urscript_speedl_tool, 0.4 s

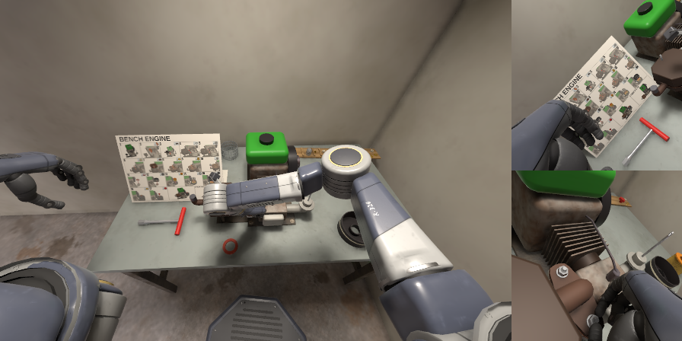R -17 566 316, -6 100 5, 86 2 52, 2, tips 17 34 106, 19 58 107, 6 44 69, -10 40 61, -21 39 56. L -412 312 219, 1 100 0, -25 0 -97, 35, tips 15 -22 124, 21 -72 126, 4 -72 125, -13 -73 121, -28 -74 110. Base. Head 5 47. Camera 675, 0 73 68, 100 0 0

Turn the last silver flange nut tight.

speedl(in_tool([0.001, -0.003, -0.001, 0.13, 0.05, 0.94]), a=5) # right
rq_move(250) # right
set_thumb([-0.003, -0.011, 0.004]) # right
set_index([-0.001, 0.012, 0.004]) # right
set_middle([0.000, 0.000, 0.001]) # right
set_ring([0.000, 0.000, 0.000]) # right
set_little([-0.002, -0.001, 0.002]) # right
speedl(in_tool([0.000, 0.000, 0.000, 0.00, 0.00, 0.00]), a=5) # left
rq_move(161) # left
set_thumb([0.000, 0.000, 0.000]) # left
set_index([0.000, 0.000, 0.000]) # left
set_middle([0.000, 0.000, 0.000]) # left
set_ring([0.000, 0.000, 0.000]) # left
set_little([0.000, 0.000, 0.000]) # left
set_base([0.000, 0.000, 0.000])
set_head([0.00, 0.00])
